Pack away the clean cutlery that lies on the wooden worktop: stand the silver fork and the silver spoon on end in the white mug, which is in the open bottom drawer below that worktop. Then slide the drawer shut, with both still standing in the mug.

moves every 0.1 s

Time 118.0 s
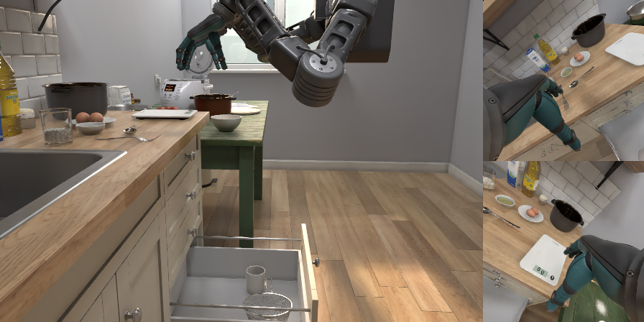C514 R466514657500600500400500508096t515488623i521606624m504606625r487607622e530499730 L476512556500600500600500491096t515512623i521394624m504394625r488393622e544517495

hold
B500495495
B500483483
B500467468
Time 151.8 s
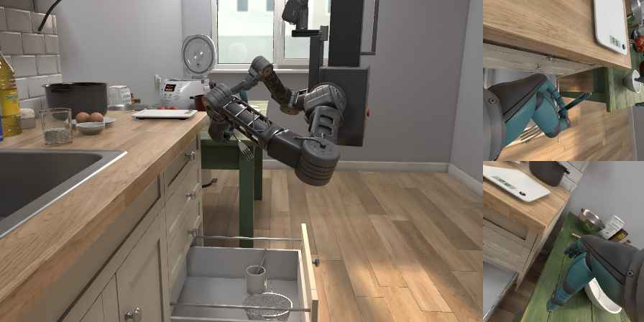C514 R495564712495600495401495515096t515488623i521606624m504606625r487607622e563563778 L495571610560529575564427477000t518464607i519447607m507456568r490459561e550570518

L520550500509513499500t500496498
L519549503508512500500
L517548507507510502500
L515547513506508505500
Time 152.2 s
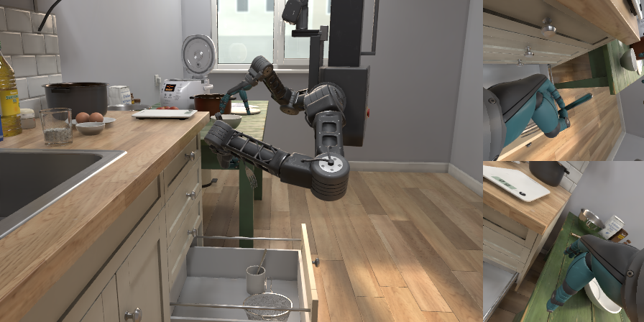C514 R495564712495600495401495515096t515488623i521606624m504606625r487607622e563563778 L504592612571521567560432458000t518464607i519447607m507456568r490459561e559582521

L514547518506505507500e514514507
L512546521505503508500e514514507
L511545523504502510500
L510545525504501511500
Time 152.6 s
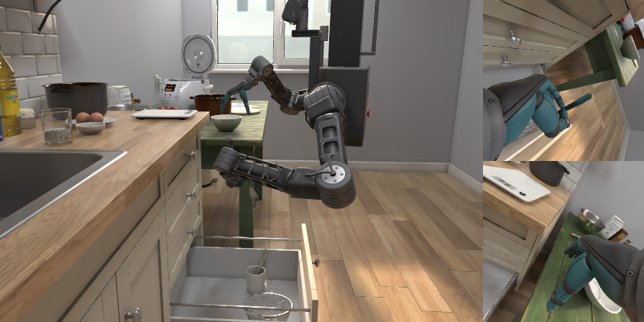C514 R495564712495600495401495515096t515488623i521606624m504606625r487607622e562563778 L509612622572525565566444449000t518464607i519447607m507456568r490459561e565589525

L510545525504500510500
L511546525504501510500
L511545525504501511500
L511545524505501511500
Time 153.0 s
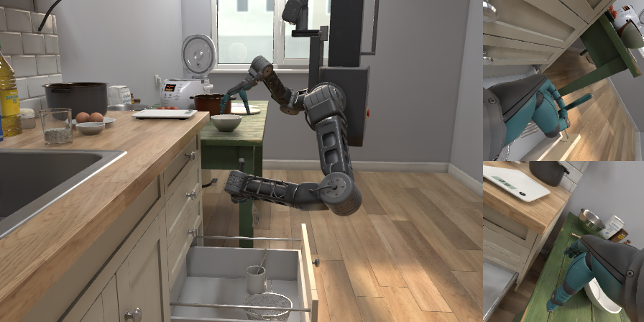C514 R495564712495600495401495515096t515488623i521606624m504606625r487607622e562563778 L514631633568532566572459445000t518464607i519447607m507456568r490459561e570598532

L511545524505501510500
L511546525504501510500
L511546525504501510500
L511545525504501510500
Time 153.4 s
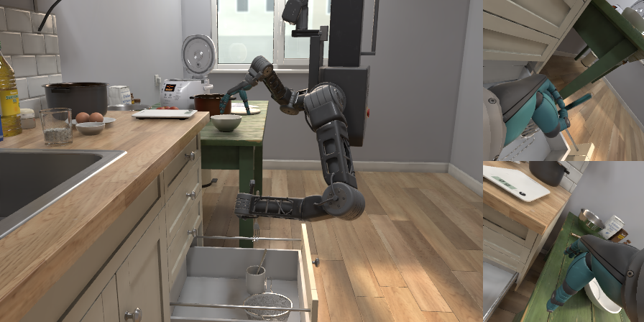C514 R495564712495600495401495515096t515488623i521606624m504606625r487607622e562563778 L518652644565536567576474441000t518464607i519447607m507456568r490459561e575607543

L511545525504501511500
L511545524504501511500
L511545524505501510500
L511545525505501510500
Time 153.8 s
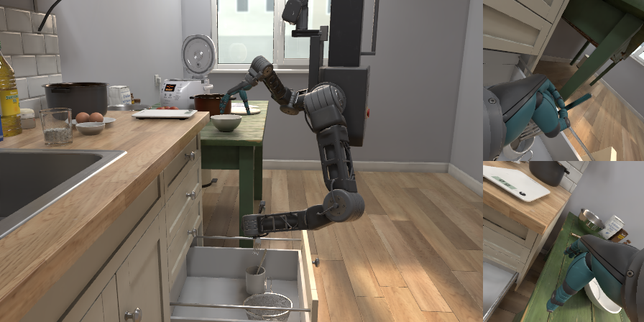C514 R495564712495600495401495515096t515488623i521606624m504606625r487607622e562563778 L523671654560541569578490438000t518464607i519447607m507456568r490459561e579615556

L511545525504501511500
L509535519503500508500
L505517509501500504500
hold
